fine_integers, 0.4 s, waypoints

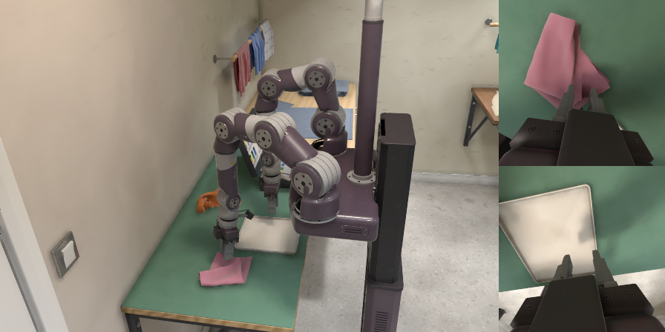R 265 -207 87, -1 -1 -100, 4 -100 1, 41. L 383 48 48, 10 7 -99, 60 -80 1, 29. Base. Camera -45 1204 1040, 24 -85 -47, -97 -24 -6
26512,-20747,8741,31331,565,-178,4068,38330,4807,4845,-29436,-9887,-1814,2931,0,0,0

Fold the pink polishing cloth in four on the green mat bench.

26500,-20712,8746,31317,560,-180,4068,37663,5398,1810,-29772,-10117,-2127,2931,-2,-2,1
